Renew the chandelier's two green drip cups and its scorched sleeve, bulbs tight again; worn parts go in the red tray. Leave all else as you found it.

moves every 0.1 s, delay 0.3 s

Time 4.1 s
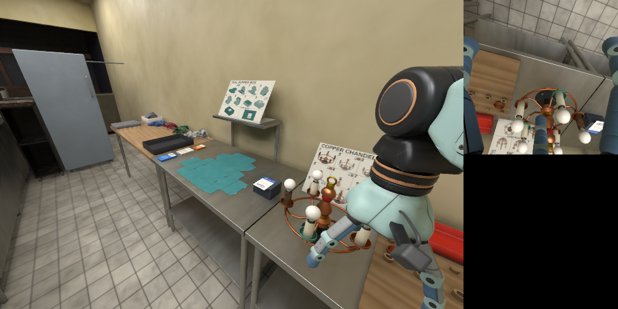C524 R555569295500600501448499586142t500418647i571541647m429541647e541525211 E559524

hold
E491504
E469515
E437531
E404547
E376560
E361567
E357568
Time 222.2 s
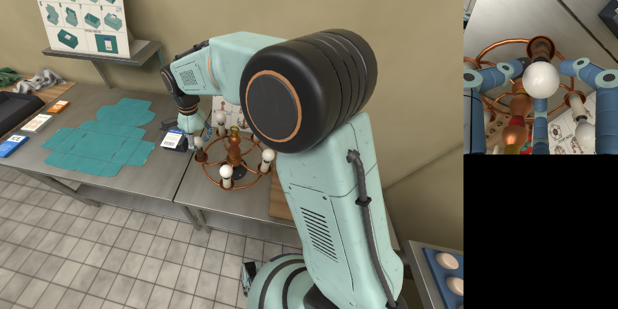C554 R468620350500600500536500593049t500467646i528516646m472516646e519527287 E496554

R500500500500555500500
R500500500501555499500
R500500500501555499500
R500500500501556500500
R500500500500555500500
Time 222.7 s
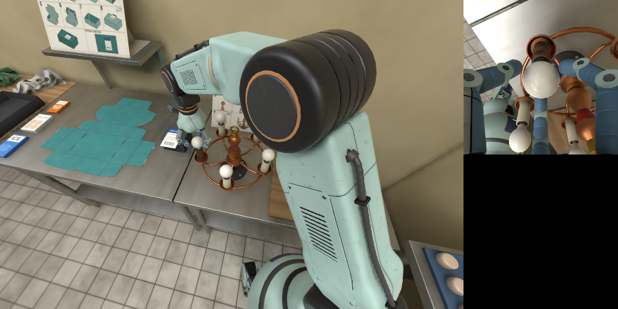C554 R468620350500600500596500527049t500467646i528516646m472516646e519527287 E496554

R500500500500551500500t500504500i496498500m504498500
R500501500500533500500
R500500500500512500500i496498500
Ri496498500m504498500
Rt500502500i496497499m504497499
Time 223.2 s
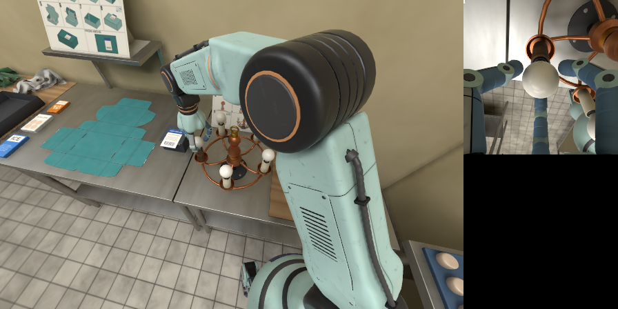C554 R468620350500600500581500442043t500470646i526515646m474515646e519527287 E496554

Rt500508497i489493495m511493495
Rt500514495i482490492m517489492
R500500500500496500500t500515494i481490491m518489491
R500499500500477500500t500514495
R500499500500456500500
R500499500500447500500i483489492m518491492
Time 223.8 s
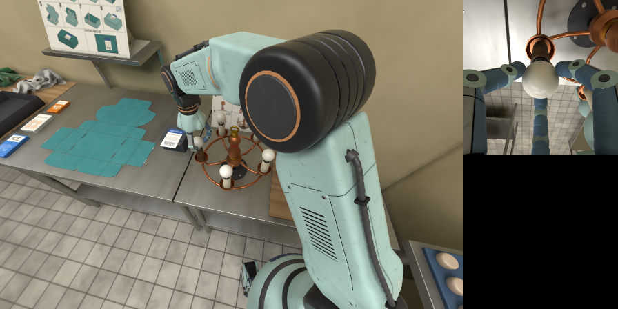C554 R468620350500600500584500445039t500472646i523514646m476513646e519527287 E496554

R500499500500445500500
R500499500500445500500
R500499500499445500500
R500499500499444500500
R500499500499444501500
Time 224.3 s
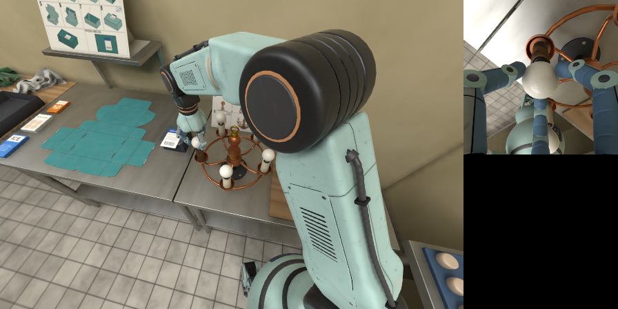C554 R468620350500600500592500540039t500472646i524514646m476513646e519527287 E496554

R500499500500445501500
R500499500500445500500
R500499500500446500500
R500499500499445500500
R500499500499445500500
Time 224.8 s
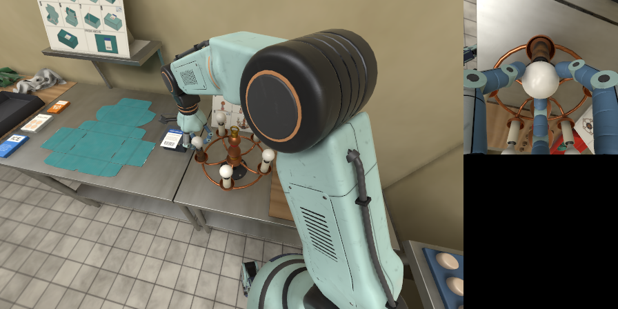C554 R468620350500600500523500597039t500472646i524514646m476514646e519527287 E496554

R500499500500445500500
R500499499500445500500
R500499499499445500500
R500499500499445500500
R500499500500445500500
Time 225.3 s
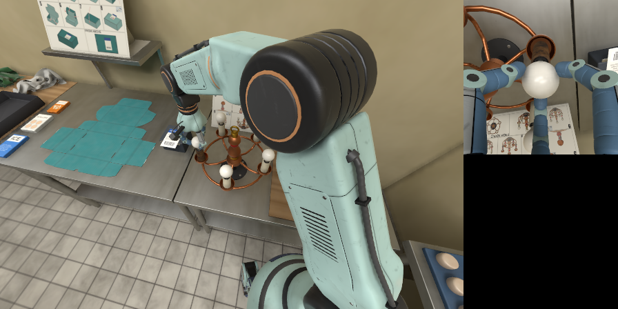C554 R468620350500600500427500569039t500472646i524514646m476514646e519527287 E496554

R500499500500446500500
R500499500500445500500
R500499500499444500500
R500499500499444500500
R500499500500446500500
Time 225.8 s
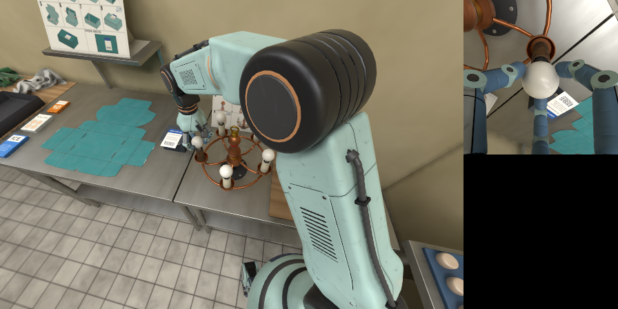C554 R468620350500600500407500463039t500472646i524514646m476514646e519527287 E496554

R500499500500446500500
R500499500500444500500
R500499500500445500500
R500499500500445500500
R500499500499449500500t500510496i487492494m513493494
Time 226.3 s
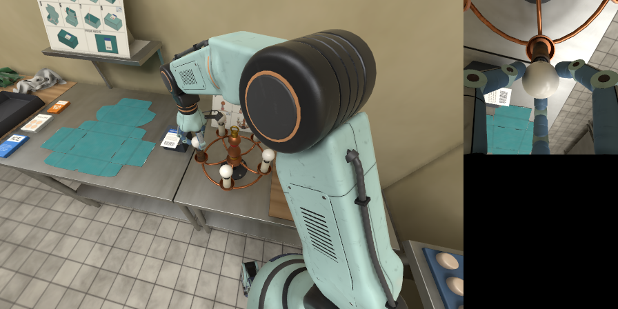C554 R468620350500600500474500403039t500472646i524514646m476514646e519527287 E496554

R500499500499468500500t500503499i495497499m505497499
R500499500500493500500t500499500i501501500m499501500
R500499500501519500500t500497500i503501500m497502500
R500500500500538500500
R500500500500547500500
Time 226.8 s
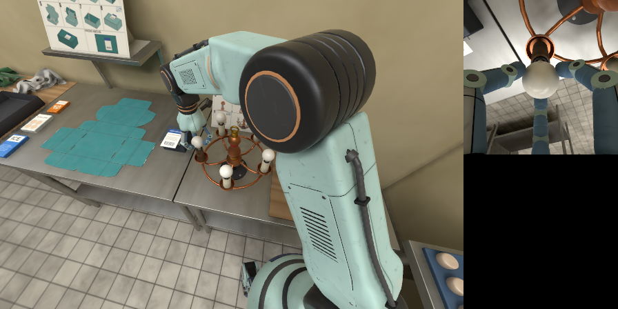C554 R468620350500600500537500407042t500471646i525515647m475515646e519527287 E496554

R500501500500549500500i501501500
R500500500501548500500t500499500i501501500m499500500
R500500500500548500500i501501500m498501500
R500500499500549500500t500499501
R500500500500549500500t500499501
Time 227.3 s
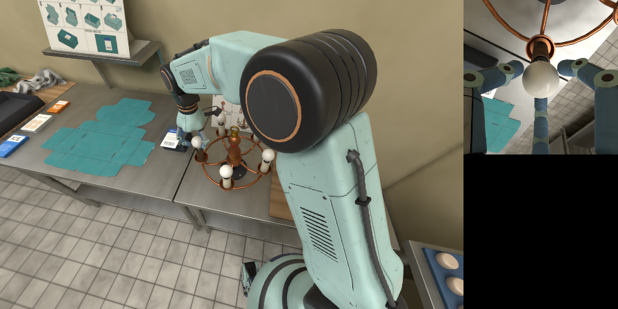C554 R468620350500600500453500412047t500469646i527516646m473516646e519527287 E496554

R500500500500549500500i501501500
R500500500500548499500
R500500500500549499500
R500500500500545500500t500505500i496498500m503498501
R500500500500529500500
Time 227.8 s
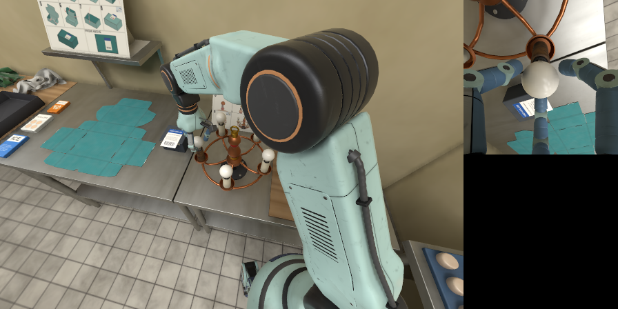C554 R468620350500600500401500483050t500467647i528517646m471517646e519527287 E496554

R500500500500511500500t500505500m504498500
Rt500501500i496498500m505497500
Ri496497500m502499500
Rt500505499i496498499m504497499
Rt500511496i490494495m512493495
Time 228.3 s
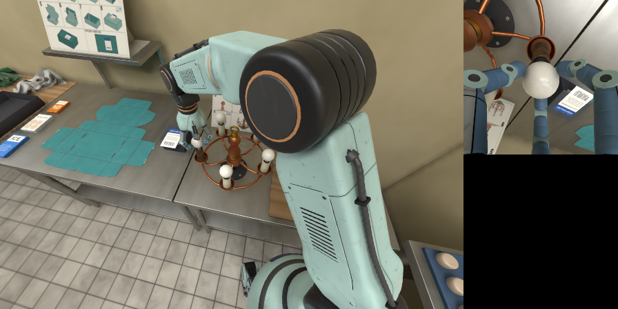C554 R468620350500600500402500518042t500471647i524514647m474515647e519527287 E496554

R500500500500497500500t500513495i487493494m515492493
R500500500500480500500m514492494
R500499500500462500500i488492495
R500499500500453500500t500513495i486491494m515491493
R500498500500451501500t500514495i485490493m517490493
R500498500500451501500t500516494i483489492m519489491
R500498500500451500500
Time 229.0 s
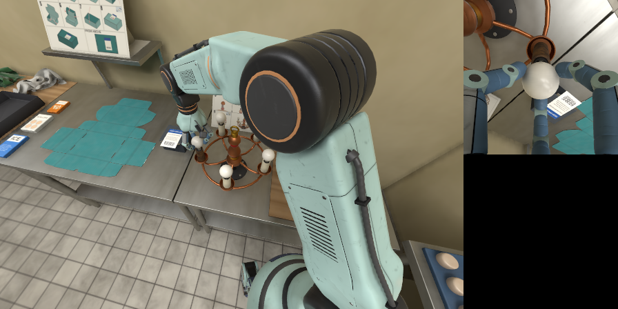C554 R468620350500600500404500472039t500473646i523514646m476514646e519527287 E496554

R499498500500451500500
R499498500500451500500
R500498500500452500500
R500498499500451500500
R500497499499451500500
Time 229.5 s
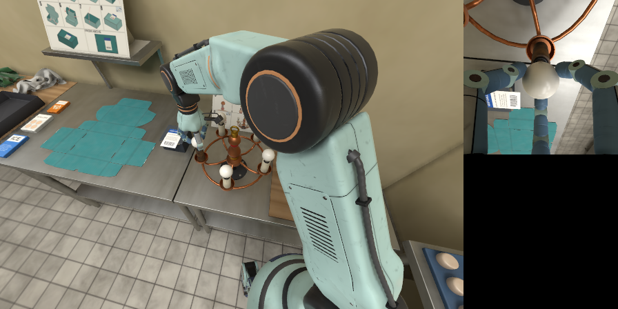C554 R468620350500600500464500407039t500473646i524514646m476514646e519527287 E496554

R500498499499454500500
R500500500500472500500
hold
R500500500500499500500
hold
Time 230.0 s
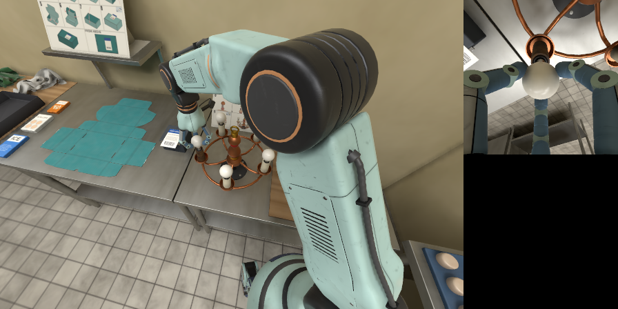C554 R468619350500600500541500409038t500473646i524514646m476514646e519527287 E496554

hold
R500492500
R500483500m517488492
R501473500
R502468500500501500500
R506460500500502500500
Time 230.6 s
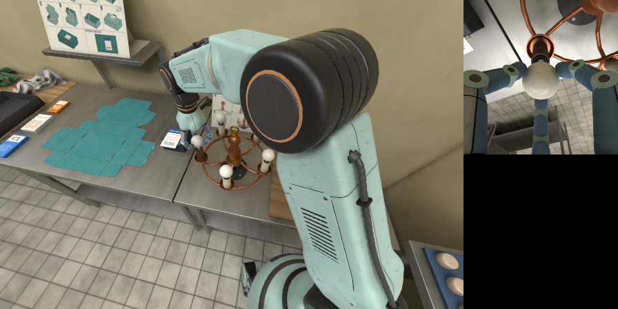C554 R468615350500600500542500409038t500473646i524514646m476514646e520526286 E496554

R512452500500504500500
R521452499499505500500
R529457499499507500500
R539466500500509500500
R546475499500510500500
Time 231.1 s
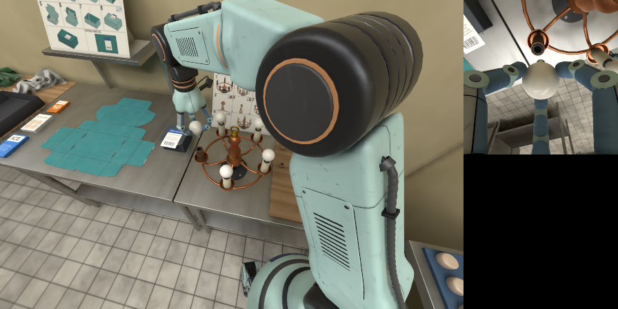C554 R473593350500600500538500407038t500473646i523514646m476514646e525521281 E496554

R551485498500511499500
R553494498499512499500
R553502499499512499500
R553507499500513499500
R551510498500513499500
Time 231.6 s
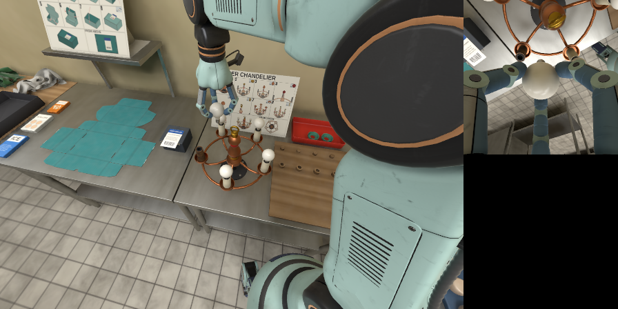C554 R495581349499600500521501402038t500473646i523514646m476514646e538513272 E496554

R551513498500513499500
R550516498500514499500
R550519498500514499500
R550521499500514500500i483488492
R549523499500514500500
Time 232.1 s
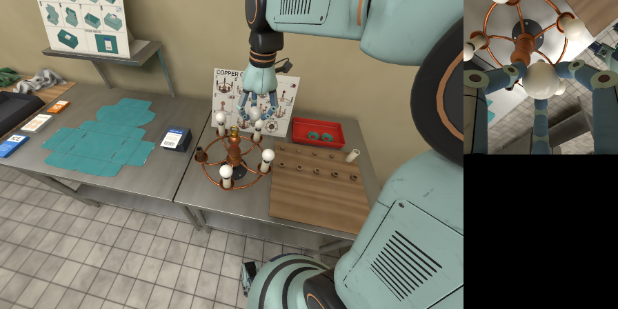C554 R526588348500600500494500400038t500473646i523514646m476514646e547510266 E496554

R547524498500513499500
R547526498500513499500
R547527499500514499500
R546528499500514499500
R544529499500513499500
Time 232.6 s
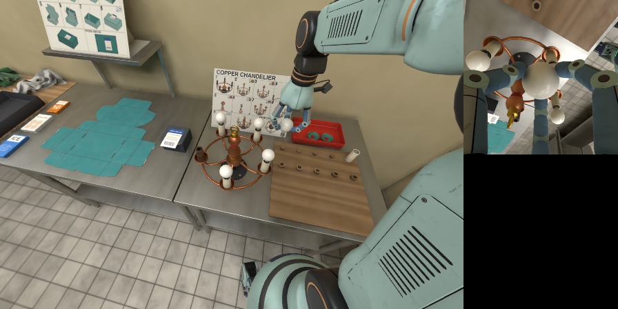C554 R552600348499600500469499405038t500473646i524514646m476514646e552510266 E496554

R543531498500512499500
R543532499501512499500
R541533499501512499500
R540535499500512499500
R538537499500511499500
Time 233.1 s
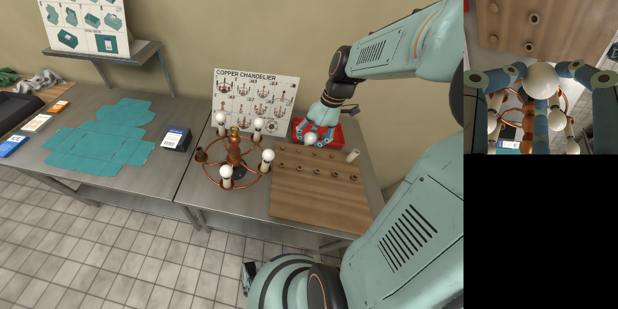C554 R577616347499600500447499415038t500473646i524514646m476514646e559512273 E496554

R534540499500509499500
R529541499500508499500
R518537499500505499500
R508528500501502499500
R502516500
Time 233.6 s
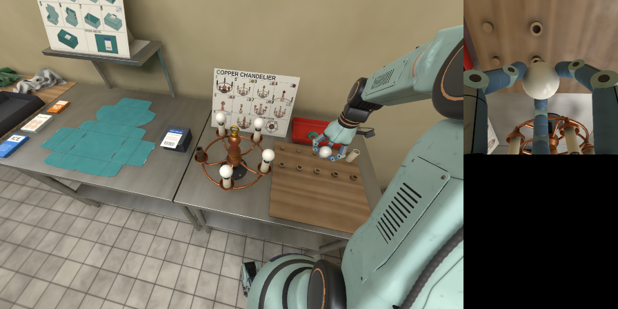C554 R595635346499600499432499426038t500473646i524514646m476514646e569520285 E496554

hold
hold
hold
Rm517487492
hold
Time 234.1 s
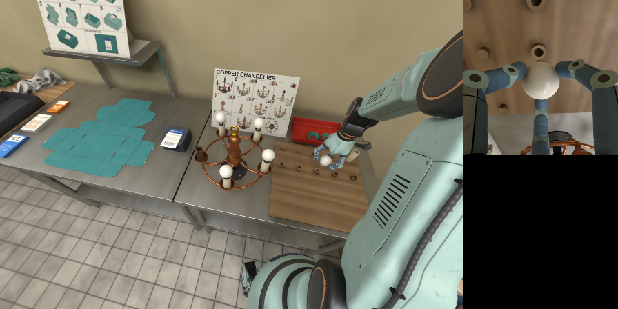C554 R598645346500600500430500429038t500473646i524514646m476514646e571523289 E496554

hold
R501507502
R503513503
R503516502
R501516501
R500513500
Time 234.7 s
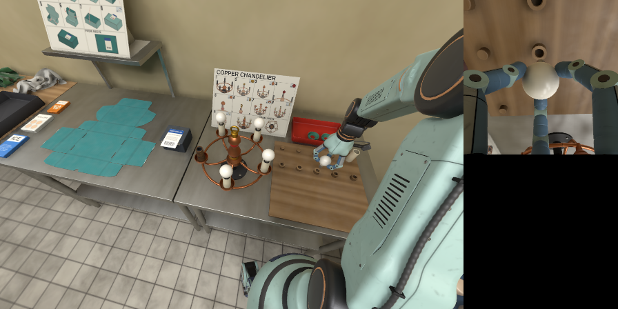C554 R599648347500600500430500429038t500473646i523514646m476514646e572525291 E496554

R499509500
R500508500
R500508500
R500507500
R499507500
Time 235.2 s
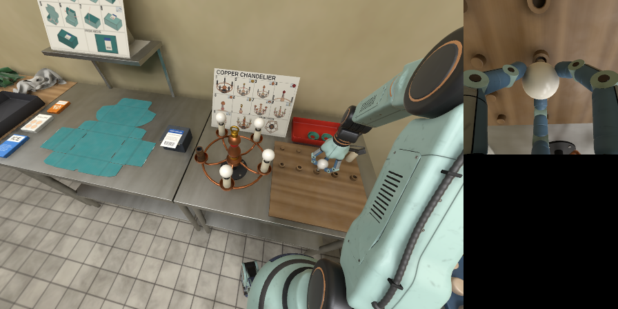C554 R599655347500600500430500429038t500473646i523514646m476514646e574528294 E496554

hold
R500501500
hold
hold
hold
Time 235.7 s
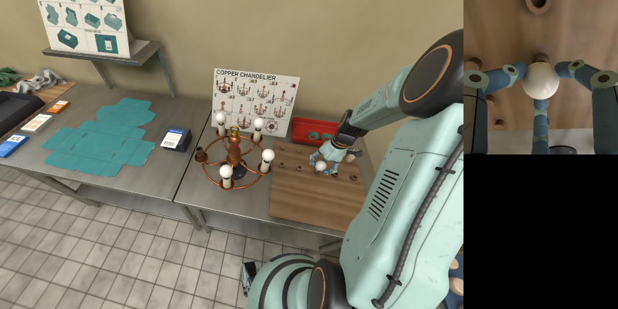C554 R599657347500600500430500429040t500472647i524514646m475514646e574529296 E496554

Rt500508497i491494496m509494496
Rt500501500i499500500m501500500
Rt500498500i502501500m498501500
R500498500t500496500i504502500m497502500
R500487500t500492500i507504500m493504500
R500474500500499500500t500492500i507504500
R496462500t500495500i504502500m496502500
R491457500499498500500t500505500i496498500m504498500
R480457500499495500500t500506499i495497499m505497499
R471460501500492500500t500504500i497498500m504498500
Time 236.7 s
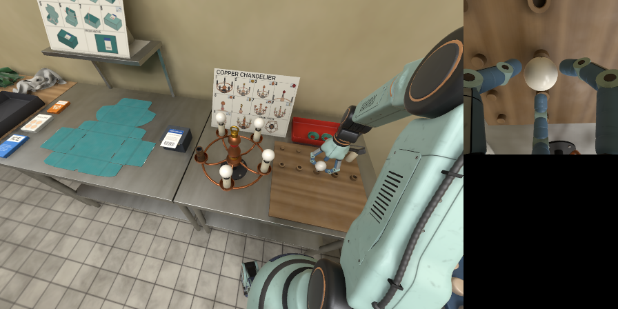C554 R599649347500600500431500428056t500464647i531518646m469518647e572524290 E496554

R464463501500490501500t500502500i498499500m502499500
R461465501499490501500t500506498i493496498m507496498
R459467501499489500500t500502500i498499500m502499500
R458469502500489500500t500506498i494496498m507496498
R456470502500488501500t500498501i502501501m498501501
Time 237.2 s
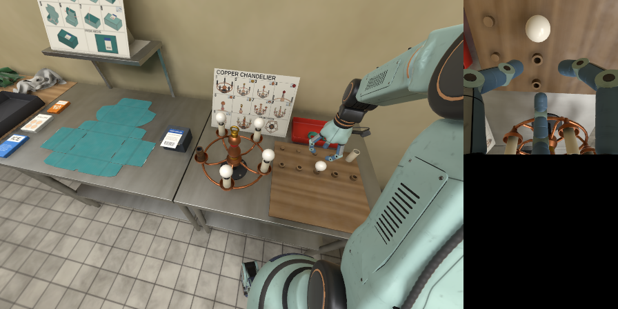C554 R585627347500600500440500420046t500469647i527516646m473516646e561515278 E496554

R456471501499488501500
R455473501499488501500
R455475502500488501500i502501501
R454477502500487501500
R453478501500487501500
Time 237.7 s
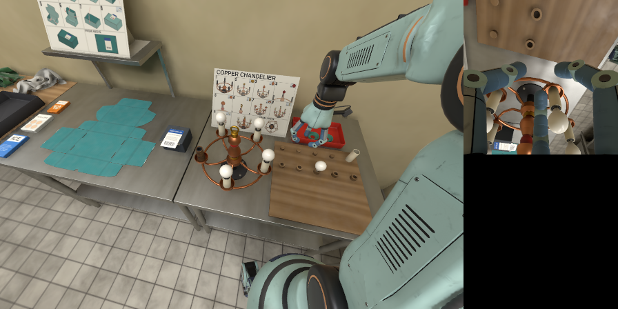C554 R561610348501600500459500409041t500471646i525514646m476514646e553511269 E496554

R452480501499487501500
R451480502499487501500
R451483502500487501500
R450485502500487501500
R449487502500487501500
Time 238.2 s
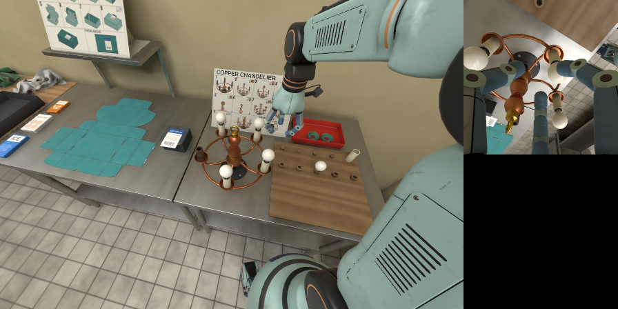C554 R533597349501600500485500401043t500470646i526515647m475515646e548510267 E496554

R448489502500488501500
R448493502500488501500
R448497501500488500500
R448503501500488500500
R448509502500489501500
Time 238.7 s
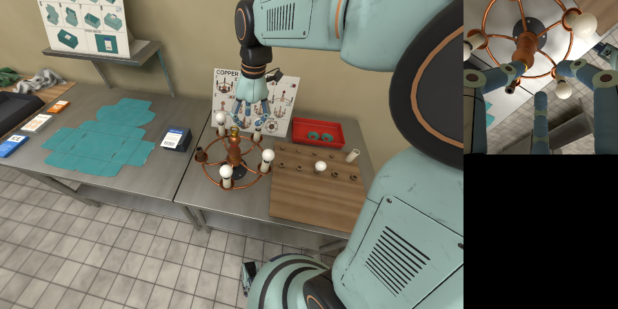C554 R508591349500600500506500400043t500470646i526515647m475515646e540513272 E496554

R451517502500490501500
R455526501500491501500
R462535500500492501500
R471542501500494501500
R480547501500496501500
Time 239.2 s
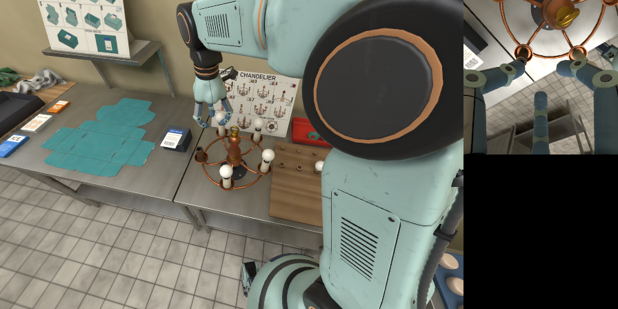C554 R478597350501600500528500404043t500470646i526515647m475515646e527520280 E496554

R488550500500497501500
R494551500
R498548500t500505500i496498500m504498500
R500539500
R500527499i496498500m504498500
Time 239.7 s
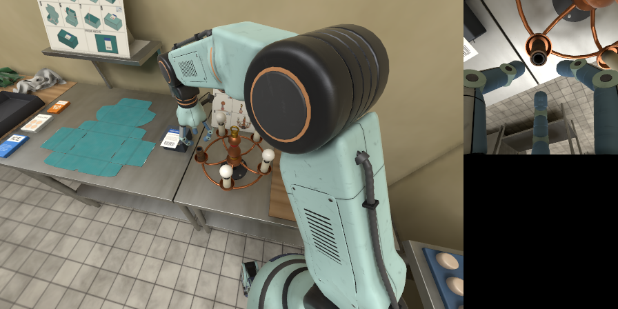C554 R468622350500600500536499407043t500470646i526515647m475515646e518528288 E496554

R500514499t500505500i496498500m504498500
Ri496498500m504498500
Rt500504500i496498500m504498500
Rt500505500i496497500m504498500
Rt500500501i500499500m504497500
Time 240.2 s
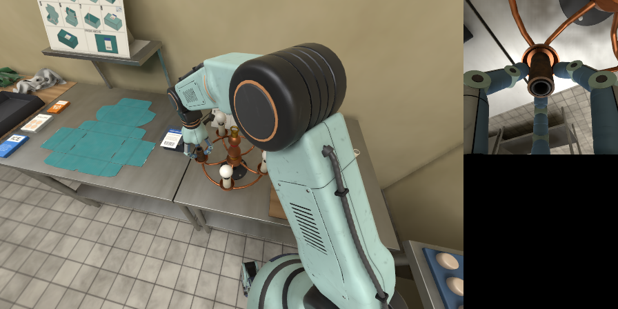C554 R468635350500600500535500406030t500478646i520512647m480512646e516532291 E496554

Rt500503499i495497498m504497498
Rt500507496i489494495m509494495
Rt500508496m509495495
hold
Ri491494496
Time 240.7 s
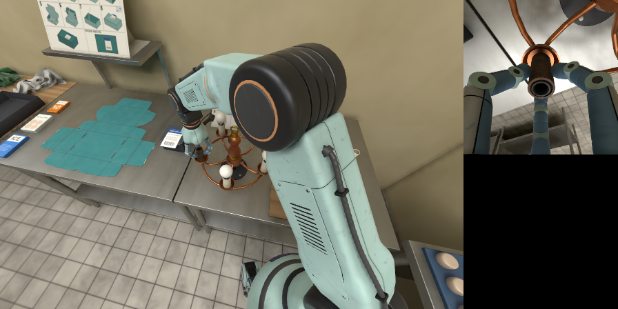C554 R468635350500600500535500406026t500479647i519511647m482510647e516531291 E496554

R500498500
R500489500
R500478500
R500473500
R500471501
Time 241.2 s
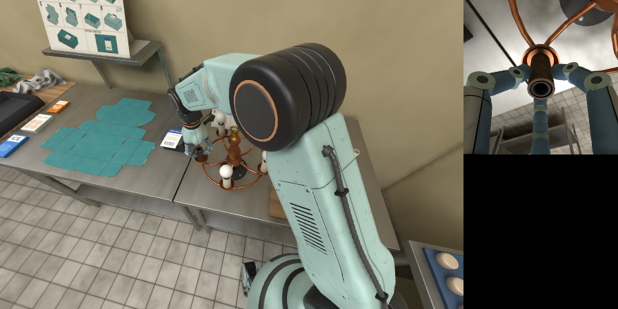C554 R468633350500600500535500406025t500480646i518511647m483510646e517531290 E496554

R500471501
R500470500
R502466500500504500500
R506461503500509500500
R514457506500514500500
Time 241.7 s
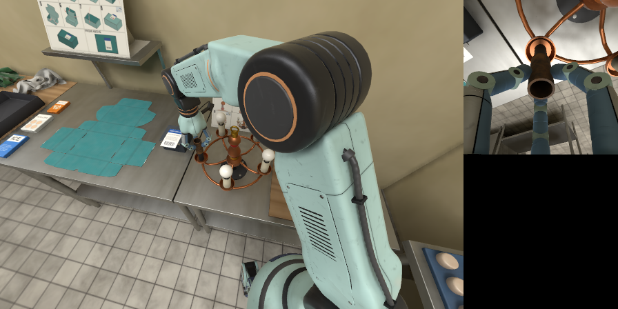C554 R468619350500600500535500406025t500480646i518511647m483510646e519526286 E496554

R522456510500518500500
R530458513500521500500t500508497i490493495m510496496
R535463515499522499500t500509496i489492494m511495495
R539469517499523499500t500510495i487491493m513494494
R541472518500523499500i487492493
